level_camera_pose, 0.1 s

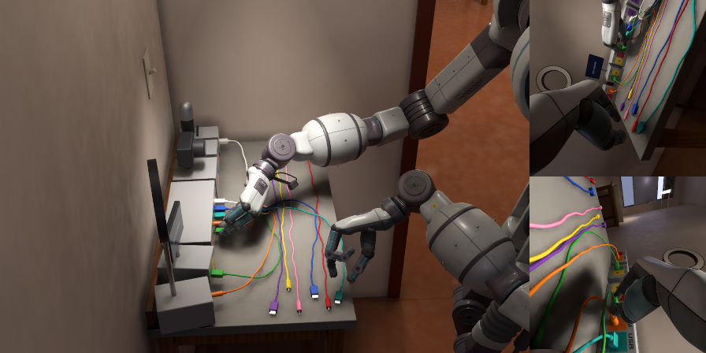R -143 1037 1268, -74 64 -18, 2 -24 -97, 1, tips 20 44 153, 25 75 155, 9 56 78. L 144 1007 1054, -29 77 -58, 95 14 -28, 9, tips 21 -37 153, 23 -79 155, 9 -55 93. Base. Camera 1084, -2 57 82, 100 4 0
R464759567426564482502476403001t500500500i500500500m500500500 L536752514471577442595514472009t500500500i500500500m500500500 B500500500

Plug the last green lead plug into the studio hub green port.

R462760567425564480504475403000t506537484i506461481 Lt500499500
